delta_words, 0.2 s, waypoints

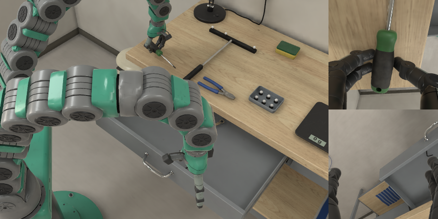R 91 871 509, 0 100 0, -24 0 97, 126, tips 0 -75 146, 12 74 147, -12 74 147. L -26 1042 1281, -9 99 8, -74 -1 -68, 25, tips 0 22 145, 12 -19 147, -12 -22 146. Camera 1236, 1 75 66, 100 -2 0

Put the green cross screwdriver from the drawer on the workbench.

R right 0 L left 1 down 23 away 1 tipaway 0 close 14t500492498i500506498m500506499
